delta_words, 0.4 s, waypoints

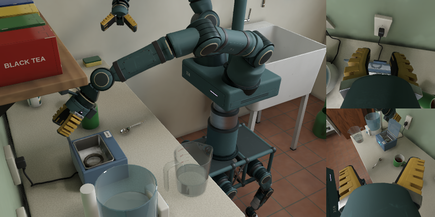R -184 468 1317, 1 49 -87, -100 -5 -4, 87. L -320 604 835, -68 64 -35, -46 0 89, 45. Camera 1687, 0 54 84, 100 1 0

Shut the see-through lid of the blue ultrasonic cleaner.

R right 0 L up 1 away 1 tipaway 0 close 23
